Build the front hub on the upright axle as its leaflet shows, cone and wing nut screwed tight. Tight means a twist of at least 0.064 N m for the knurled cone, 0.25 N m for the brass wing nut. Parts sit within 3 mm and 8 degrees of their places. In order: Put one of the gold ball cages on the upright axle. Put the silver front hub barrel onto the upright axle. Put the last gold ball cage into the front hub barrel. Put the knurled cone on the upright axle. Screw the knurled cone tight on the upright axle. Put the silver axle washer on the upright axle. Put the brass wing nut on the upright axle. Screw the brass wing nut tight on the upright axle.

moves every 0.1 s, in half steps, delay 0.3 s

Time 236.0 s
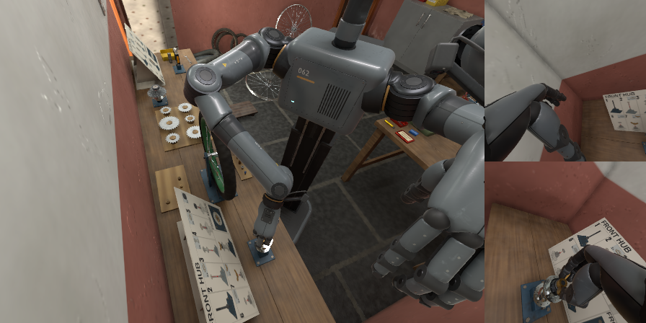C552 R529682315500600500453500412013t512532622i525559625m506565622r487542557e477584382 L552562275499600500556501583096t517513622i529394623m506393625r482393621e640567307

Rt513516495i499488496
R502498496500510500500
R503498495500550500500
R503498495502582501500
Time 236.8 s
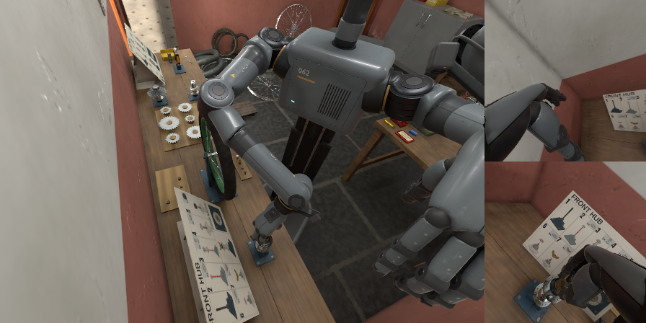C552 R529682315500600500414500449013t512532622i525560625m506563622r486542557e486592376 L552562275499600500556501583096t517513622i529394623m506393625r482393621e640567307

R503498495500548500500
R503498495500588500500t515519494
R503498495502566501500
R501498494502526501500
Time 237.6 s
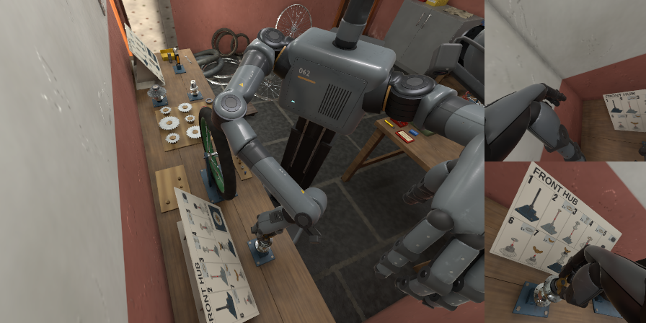C552 R529682315499600500400499492012t512533622i525560625m506561621r486542557e495598372 L552562275499600500556501583096t517513622i529394623m506393625r482393621e640567307

R501500494500568500500
R498500495
hold
hold
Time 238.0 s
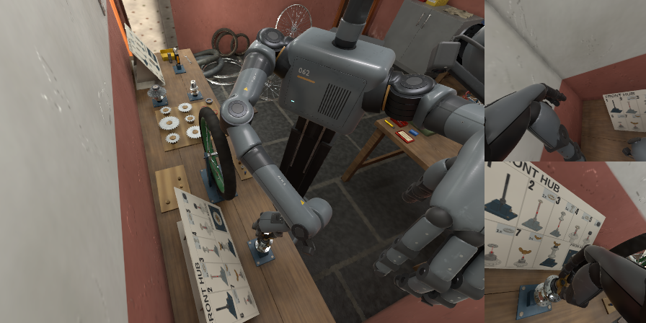C552 R529682315500600500404500528011t512533622i525560625m506561621r486542557e500602370 L552562275499600500556501583096t517513622i529394623m506393625r482393621e640567307

R497500494501550498500e529504493
R497500494501588498500
R498500495500568500500
hold
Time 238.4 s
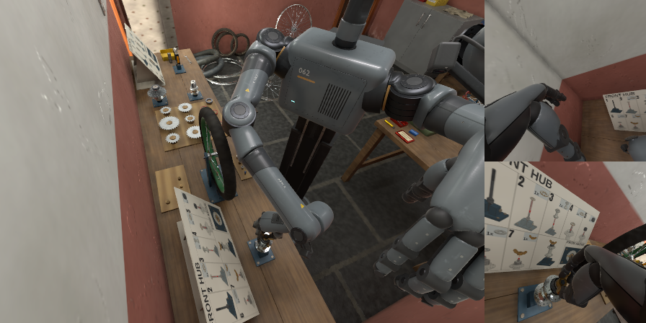C552 R530682315500600500407500537012t513533623i525561625m506561621r486542557e502603370 L552562275499600500556501583096t517513622i529394623m506393625r482393621e640567307

hold
hold
R496500495501536498500e518494496
R496500495500562500500e533492490
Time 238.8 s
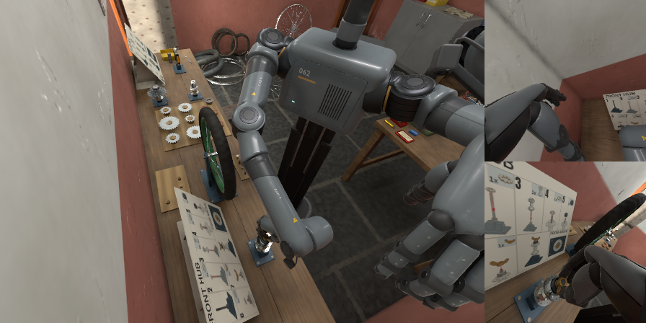C552 R530682315499600500427499568011t513533623i525561625m506561621r486542557e509605368 L552562275499600500556501583096t517513622i529394623m506393625r482393621e640567307

R496500495500546500500
hold
Ri498483495m500499501
hold
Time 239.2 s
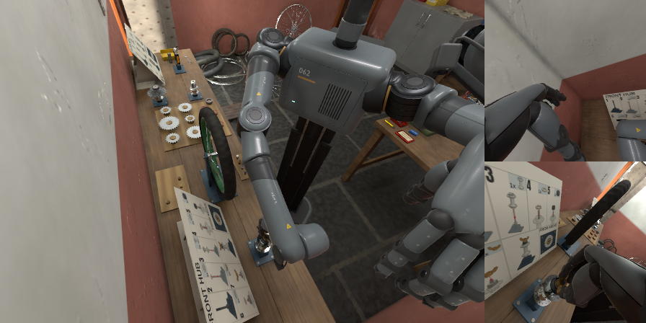C552 R530682315499600501446499584011t512534622i525561625m506561621r486542557e513604367 L552562275499600500556501583096t517513622i529394623m506393625r482393621e640567307

R495500497498510499500
R495500497498538499500t515519495i498483494m500499500
R495500497499560497500
R498500499499548497500
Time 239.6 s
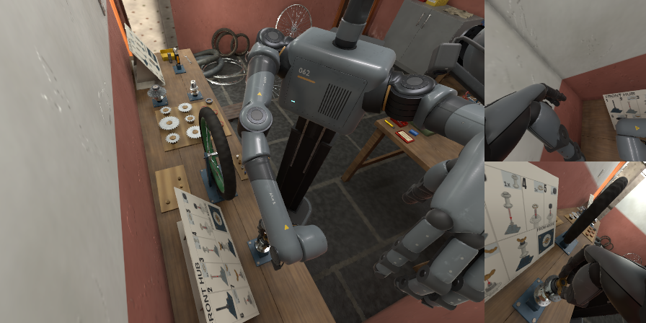C552 R530682315499600501448499585011t511533622i525561626m506560622r486542557e513604367 L552562275499600500556501583096t517513622i529394623m506393625r482393621e640567307

Rt513518495i499485495m500498499
R503500499
hold
hold
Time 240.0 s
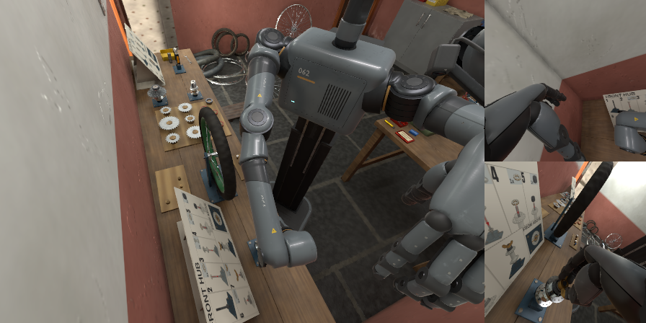C552 R529681314500600500472500596005t503538620i524558625m506560622r486542557e515605367 L552562275499600500556501583096t517513622i529394623m506393625r482393621e640567307

R504512500502504501500t511511498
Rt509502500i500497498m500503501r500500502 L502502496
Rt511484504i501512500m500513502r500498506
Rt509471504i502523500m500520502r500498507 L501500498
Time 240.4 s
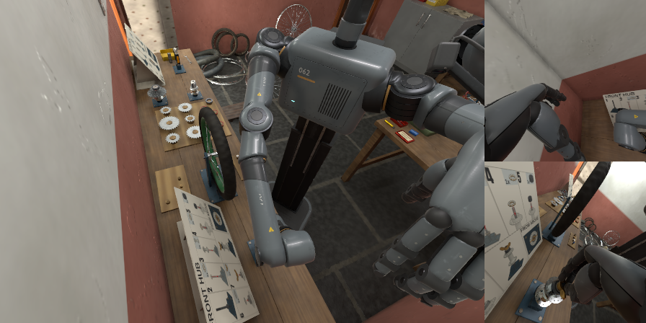C552 R528680314501600500475500597000t505543619i524556625m506560622r486542557e514605367 L552562275499600500557501582096t517513622i529394623m506393625r482393621e640567307

Rt509468505m500517502r500499506
Rt511463505i502526502r500500505
Rt513459504i503531502m500503500r500500503
Rt515455504i503535503
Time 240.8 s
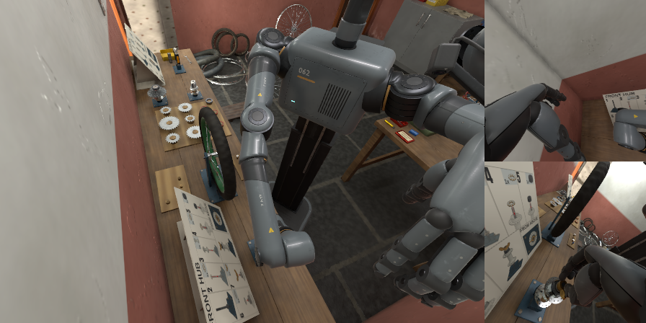C552 R528680315500600501475499597008t505541618i524556622m506576624r487540563e515605367 L552562275499600500556501583096t517513622i529394623m506393625r482393621e640567307

Rt517451502i504540501
Rt520450500i504537499
R498514478t515451497i500502500m500502500
R495506470t515453496i499488502 L499510472
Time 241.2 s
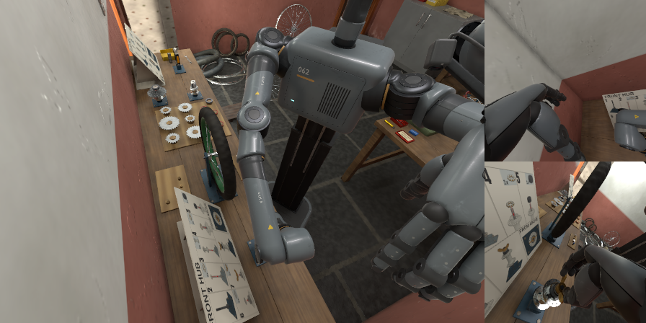C552 R529680316501600500474501597031t508533620i527579624m506581625r487540567e513605368 L552561277499600499557501582096t517513622i529394623m506393625r482393621e640567307

R492494468t514455496i499485502
R491468470t513456497e498468490
R489446474t513457497e488452489 L496508482
R488430484t506486498e478450495 L495506488
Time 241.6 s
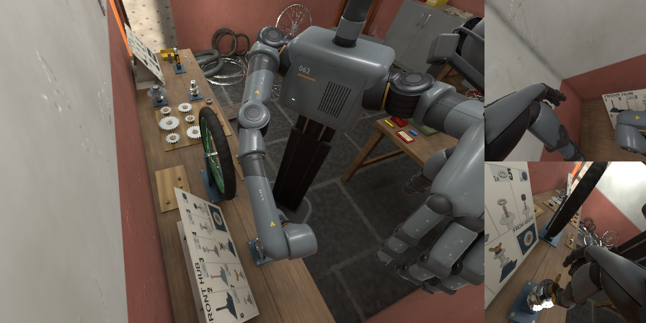C552 R531679318501600500475500597042t516528622i527589624m506583624r487540567e512605368 L553561278499600499557501582096t517513622i529394623m506393625r482393621e640567307

R497424501t493515502e474448497
R499432511t491520503e478450499 L498496512
R501450510t493515502e490462497 L498494512
R501474503
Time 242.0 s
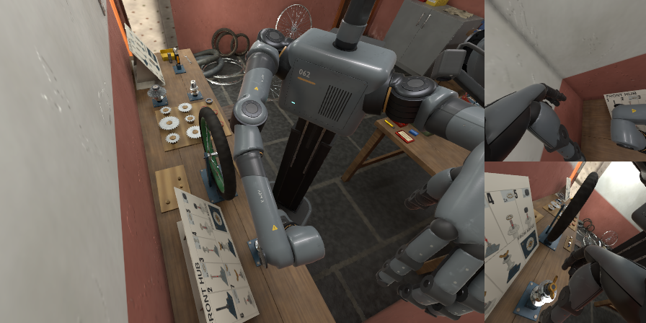C552 R529667313500600500476500597076t526491621i527583624m506583624r487540567e509597366 L552563273499600500556500583096t517513622i529394623m506393625r482393621e640567307

Rt498504500 L501502494
hold
R501502498 L501502498
hold
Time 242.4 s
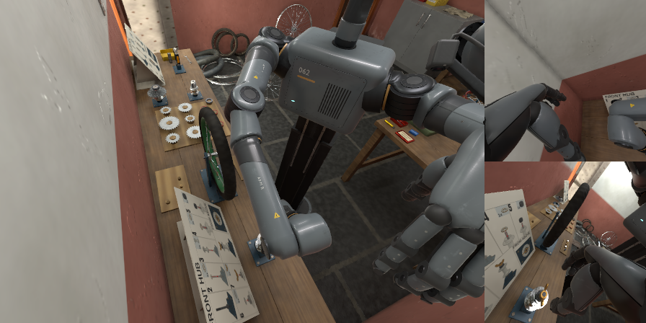C552 R529657315500600500476500597058t517509624i527583624m506583624r487540567e505589366 L552561276499600499556501583096t517513622i529394623m506393625r482393621e640567307

L502498505
hold
hold
hold
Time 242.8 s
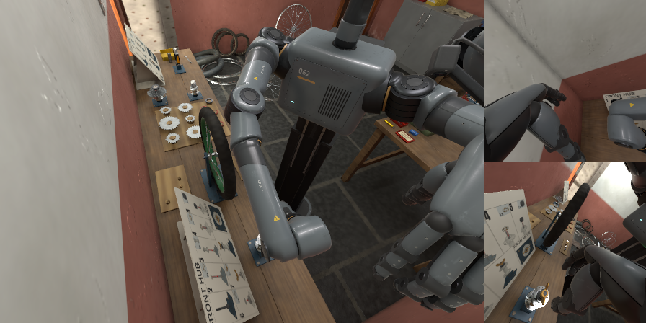C552 R529658314500600500476500597056t517511623i527583624m506583624r487540567e506589366 L552562275499600500556501583096t517513622i529394623m506393625r482393621e640567307

hold
hold
hold
hold
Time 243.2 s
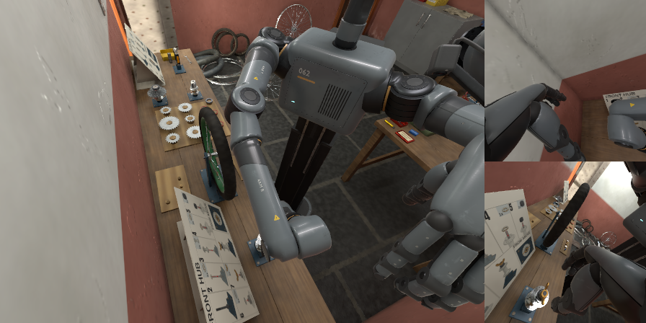C552 R529658314500600500476500597056t517511623i527583624m506583624r487540567e506589366 L552562275499600500556501583096t517513622i529394623m506393625r482393621e640567307

hold
hold
hold
hold
hold
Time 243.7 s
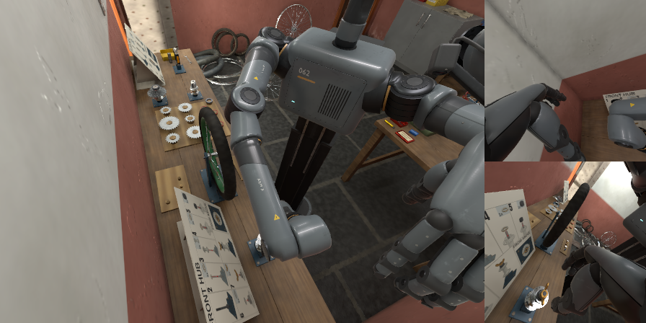C552 R529658314500600500476500597056t517511623i527583624m506583624r487540567e506589366 L552562275499600500556501583096t517513622i529394623m506393625r482393621e640567307

hold
hold
hold
hold
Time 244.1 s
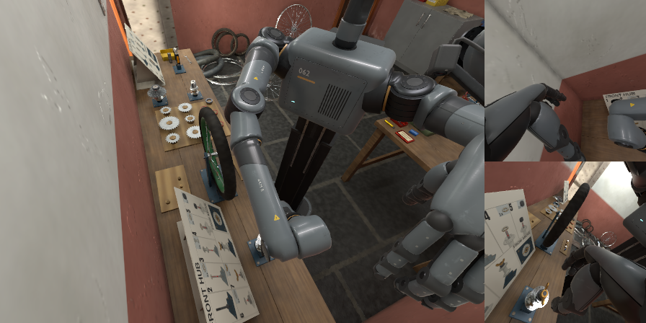C552 R529658314500600500476500597056t517511623i527583624m506583624r487540567e506589366 L552562275499600500556501583096t517513622i529394623m506393625r482393621e640567307

hold
hold
hold
hold
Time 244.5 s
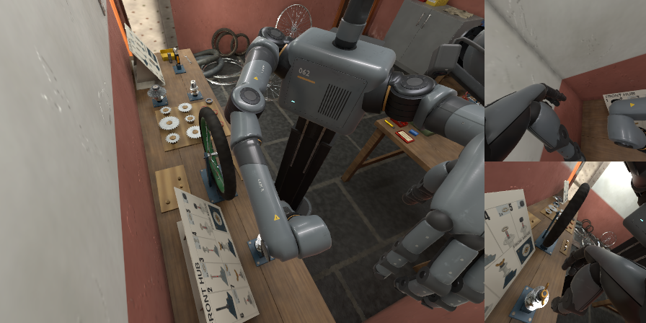C552 R529658314500600500476500597056t517511623i527583624m506583624r487540567e506589366 L552562275499600500556501583096t517513622i529394623m506393625r482393621e640567307

done
